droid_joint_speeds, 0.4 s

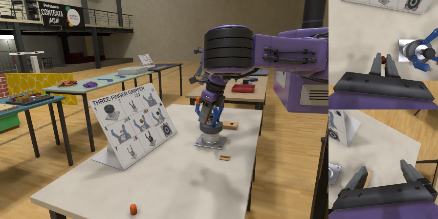R joints 136 85 50 129 44 91 -8, 485 -357 1044, 49 -13 -86, 34 -88 32, 94. L joints 101 43 73 134 45 86 51, 398 77 954, 32 -10 -94, -30 -95 0, 15. Torso joints 768. Base. Camera 273 900 1242, 31 -91 -28, -95 -31 -5

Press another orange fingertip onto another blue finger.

[0.00, 0.00, 0.00, 0.00, 0.00, 0.00, 0.00, 0.00, 0.16, -0.54, 0.34, -0.12, 0.32, 0.19, -0.01, 1.00, 0.000, 0.000, 0.000, 0.000]
